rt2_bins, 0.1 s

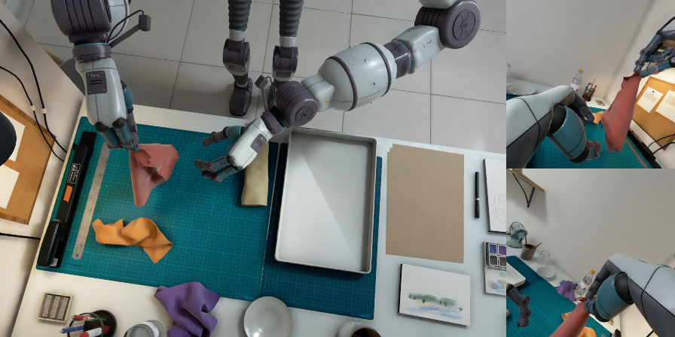R 689 -195 330, 32 15 -94, 92 19 34, 0, tips 21 47 152, 25 67 154, 9 56 78. L 634 -73 154, 6 -85 -53, -99 2 -15, 44, tips 22 -26 153, 30 -90 155, 6 -91 154. Base. Camera 924 78 1038, -29 -3 -96, -14 99 1

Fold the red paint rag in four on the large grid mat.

0 128 129 128 128 126 128 255 128 128 128 128 128 128 128 128 128 128 128 128 128 128 128 159 128 128 128 128 128 128 128 128 128 128 128 128
